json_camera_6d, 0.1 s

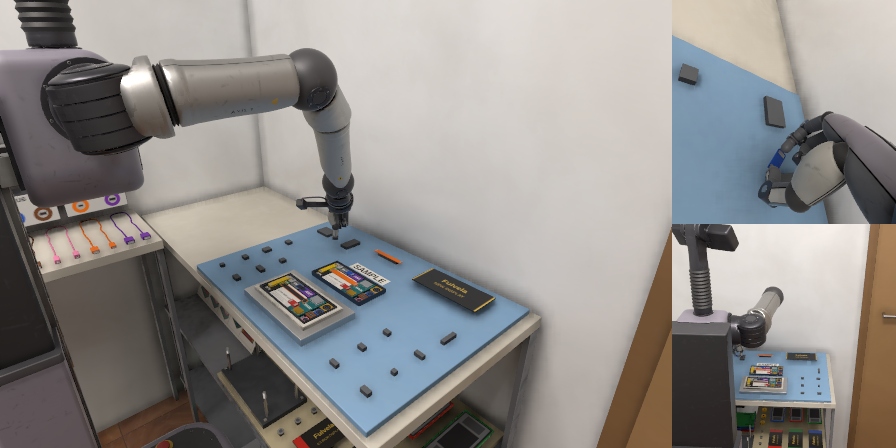R 0 30 1042, 2 92 40, 5 -40 91, 12, tips 14 21 91, 15 55 92, 6 36 60, -8 34 53. Base. Camera 486, -2 -92 -40
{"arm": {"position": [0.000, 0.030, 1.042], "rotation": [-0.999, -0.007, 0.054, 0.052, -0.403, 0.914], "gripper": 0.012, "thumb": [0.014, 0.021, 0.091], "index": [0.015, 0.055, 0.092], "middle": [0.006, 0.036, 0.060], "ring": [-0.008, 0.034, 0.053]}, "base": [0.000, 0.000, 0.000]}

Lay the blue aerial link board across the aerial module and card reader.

{"arm": {"position": [-0.016, 0.043, 0.990], "rotation": [-0.994, 0.049, -0.095, -0.106, -0.392, 0.914], "gripper": 0.000, "thumb": [0.014, 0.027, 0.089], "index": [0.016, 0.047, 0.089], "middle": [0.006, 0.036, 0.057], "ring": [-0.008, 0.034, 0.052]}, "base": [0.000, 0.000, 0.000]}
